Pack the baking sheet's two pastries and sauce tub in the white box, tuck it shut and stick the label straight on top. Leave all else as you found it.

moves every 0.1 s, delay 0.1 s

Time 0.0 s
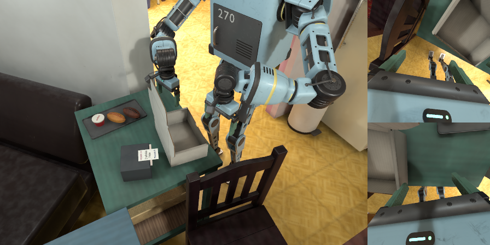C546 R481694472500600500434500575110e473654547 L532675414500600500433499574110e609628407

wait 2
R499500501 B500501500
R498500502 B500502501
R498500503 B500502502
R498500504 B500503502
R496500505500501500500 B501504502
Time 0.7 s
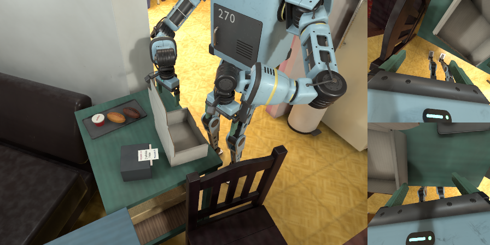C546 R481694472500600500433500574110e473654547 L533675414500600500433499574110e610628407

R496500506 B501505502
R496500506 B501506503
R495500507500501500500 B500506504
R494500508 B500507504
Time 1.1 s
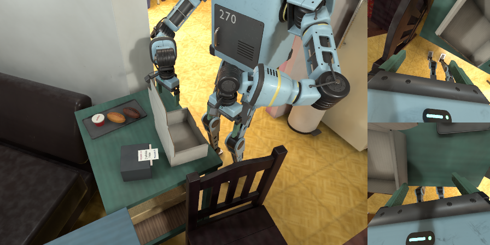C546 R481694472500600500433500575110e473654547 L535675412500600500432500573110e612628405

R493500510 B501508504
R493500510500501500500 B501508504
R492501510 B501509505
R492501512500501500500 B501510506
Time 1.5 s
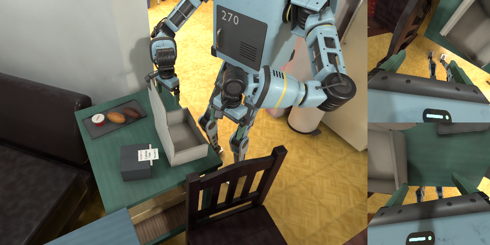C546 R481694473500600500434500575110e474655548 L539675409500600500431499573110e616628403

R492500512500501500500 B501510506
R491500512501501500500 B501511506
R490500514501502500500 B501512506
R490500514500502500500 B501512507
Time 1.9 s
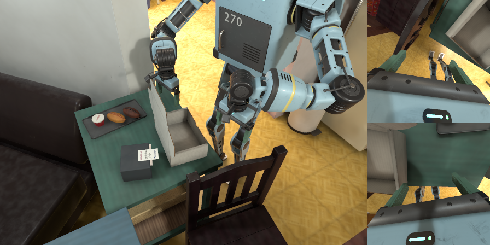C546 R481694473500600500433500575110e474655547 L544675405500600500430500571110e621628401

R489500515 B502513507
R489500516500501500500 B502513507
R488500516500502500500 B501514507
R488500517500502500500 B501514508
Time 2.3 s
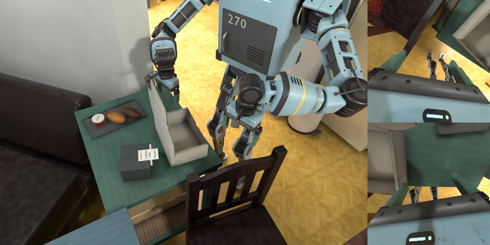C546 R481694473500600500433500575110e475655548 L550675399500600500428499570110e627628397

R488500518 B501515508
R488500517500501500500 B502515508
R487500518500502500500 B502516509
R487501518500502500500 B502516509
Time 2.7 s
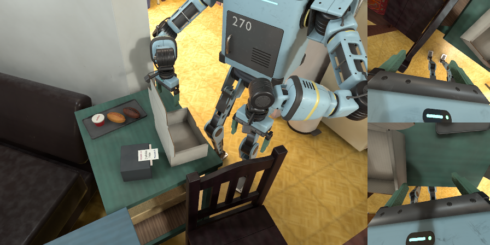C546 R481694473500600500433500575110e476654548 L557675394500600500427499568110e634628393

R487501519500502500500 B501516509
R486500520500502500500 B501516509
R486500520500502500500 B502516509
R486500519500502500500 B502517509
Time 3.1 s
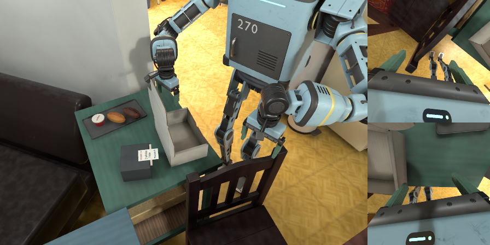C546 R481694473500600500434500575110e478653549 L565675388500600500425499566110e642628390

R486500519501502500500 B502517509
R486500520501502500500e494490521 B502517509
R486500521500502500500 B501517510
R486501521500502500500 B501517510
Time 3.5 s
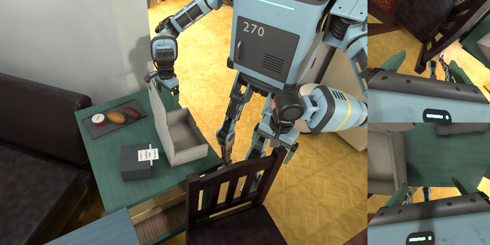C546 R480694473500600500434500575110e479649549 L573675382499600500423499564110e650628386

R486501521500502500500 B502518509
R485499520 B502518509
R486500519500502500500 B502517509
R486500520 B502517510
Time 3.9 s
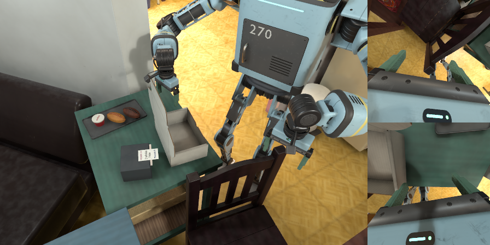C546 R480694473500600500433500575110e482645550 L582675376500600500421499562110e659628382

R486500521500502500500 B501517510
R486500520500502500500 B501517509
R487500519500502500500 B502516509
R486500519500502500500 B502516509
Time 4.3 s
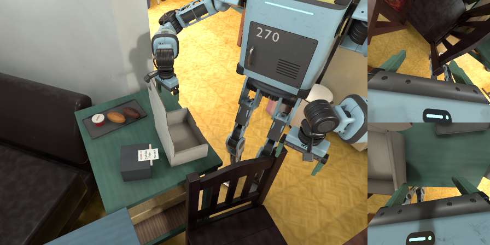C546 R480694473500600500434500575110e485641550 L592675370500600500420499559110e668628379

R486500519 B502516509
R487501519501502500500 B501516508
R487500518 B501516508
R488500518500502500500 B502515508
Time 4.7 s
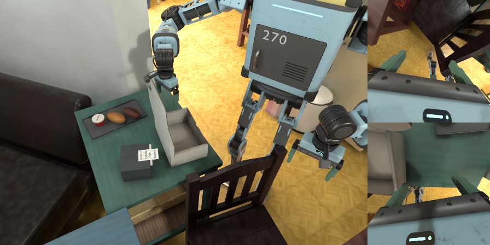C546 R480694473500600500434500575110e488635550 L600675365500600500418499557110e676628375

R488500517 B502514508
R487500517500502500500 B501514508
R488500517 B501514508
R490500516500501500500 B501514508
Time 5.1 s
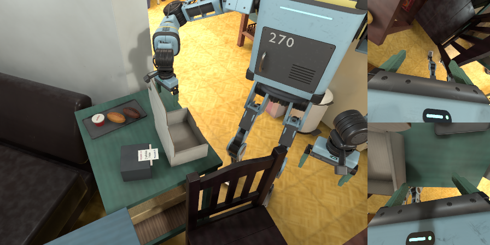C546 R480694473500600500434500575110e491629549 L608675360500600500417499555110e684628373

R490500515500501500500 B501513507
R490500514500502500500 B502512506
R490501514 B502511506
R490500513500501500500 B501511506
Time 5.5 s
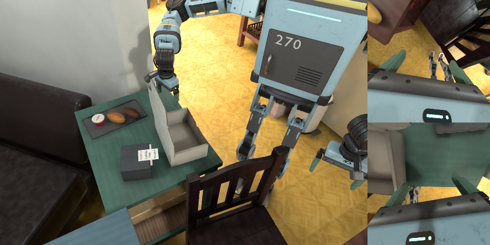C546 R480694474500600500434500575110e494622547 L615675357499600500415499553110e691628371

R491500512500501500500 B501511506
R492499512500501500500 B501510506
R493500511 B501509505
R492500510500501500500 B501508504
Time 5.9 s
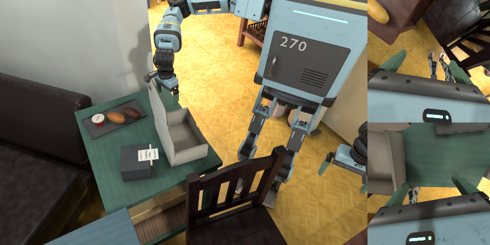C546 R480694473500600500433500575110e496616545 L621675354499600500414499552110e697628369

R494501509 B501507504
R494500508500501500500 B500507504
R495500507 B500507504
R496500507500501500500 B501506503
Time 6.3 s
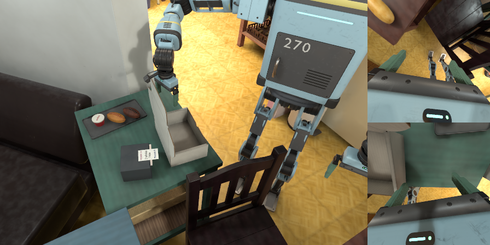C546 R480694473500600500434500575110e497611543 L625675352500600500414500551110e701628368

R496500506 B501504502
R496500504 B500504502
R497500504 B500503502
R499500503 B500502501
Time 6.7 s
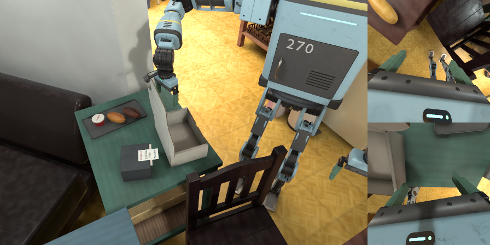C546 R480694473500600500434500575110e499608541 L628675350500600500413500550110e704628367

R499500502 B500502501
hold
hold
hold
